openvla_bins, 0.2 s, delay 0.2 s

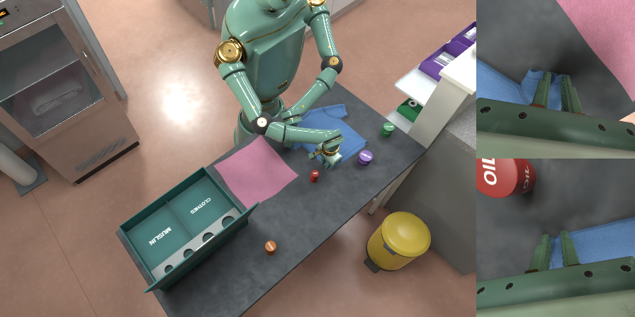R 396 27 1556, 8 52 85, -59 -67 46, 18. L 240 -66 1624, 8 51 86, -91 -31 27, 18. Base. Camera 1398, -8 -50 -86

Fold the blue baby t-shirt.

127 127 129 129 127 128 22 128 128 129 127 128 128 23 128 128 128
